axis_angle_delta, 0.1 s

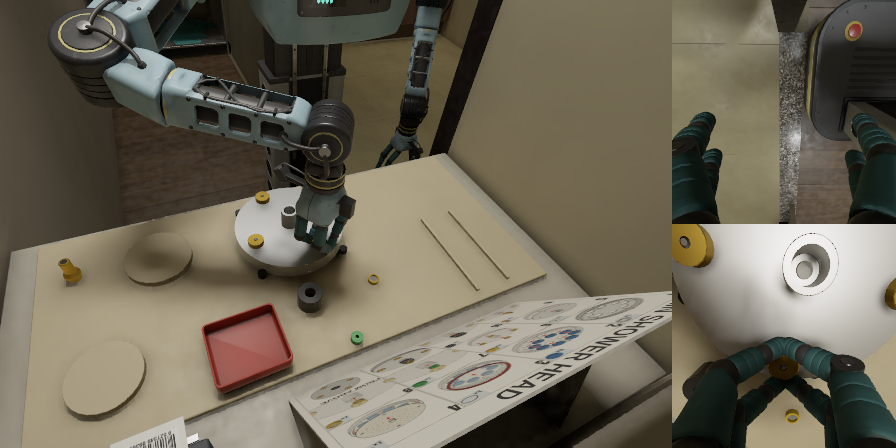R 431 -171 855, 0 0 -100, -56 83 0, 0, tips 19 -4 130, 19 4 130, -19 7 131, -19 -5 130. L 0 310 578, 0 0 -100, 0 -100 0, 112, tips 19 66 131, 19 -66 131, -19 -66 131, -19 66 131. Base. Camera 818 -359 1358, -60 33 -73, 41 91 8

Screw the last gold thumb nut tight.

right position: 0.0 0.0 0.1; rotation: 0.00 0.00 -1.00 37.0; thumb: -0.1 0.7 -0.3; index: 0.0 -1.1 -0.5; middle: 0.0 -1.1 -0.6; ring: 0.0 1.1 -0.6
left position: 0.0 0.0 0.0; rotation: 0.26 -0.96 0.12 0.1
base: 0.0 0.0 0.0
